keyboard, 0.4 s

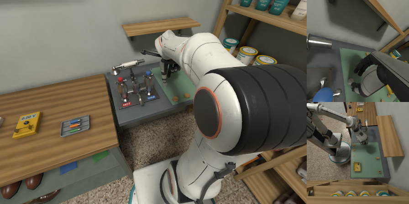R 78 478 626, -1 100 0, 32 1 95, 35, tips 21 39 177, 33 94 178, 9 95 178, -14 57 94, -30 55 85. Base. Head -17 49. Camera 1416, 0 75 66, 100 0 0

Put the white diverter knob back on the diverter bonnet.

> f3
